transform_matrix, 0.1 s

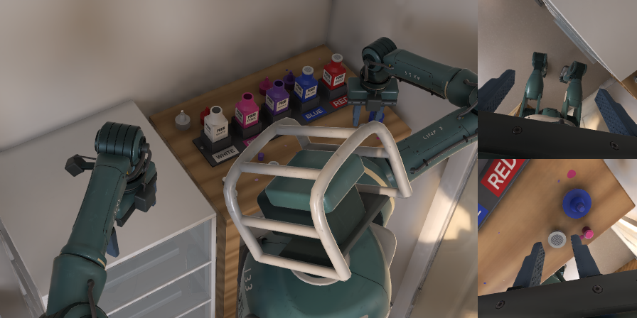R 116 -581 46, -1 -1 -100, -90 -44 1, 37. L 348 58 274, 0 0 -100, 0 -100 0, 110. Base. Camera -120 653 1336, 27 -59 -77, -89 -45 3
right matrix: 0.435 -0.900 -0.012 0.116 -0.900 -0.435 -0.008 -0.581 0.002 0.015 -1.000 0.046; gripper: 0.037
left matrix: 1.000 0.000 0.000 0.348 0.000 -1.000 0.000 0.058 0.000 0.000 -1.000 0.274; gripper: 0.110
base: 0.000 0.000 0.000

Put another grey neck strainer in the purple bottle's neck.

right matrix: 0.436 -0.900 -0.012 0.117 -0.900 -0.435 -0.008 -0.582 0.002 0.015 -1.000 0.043
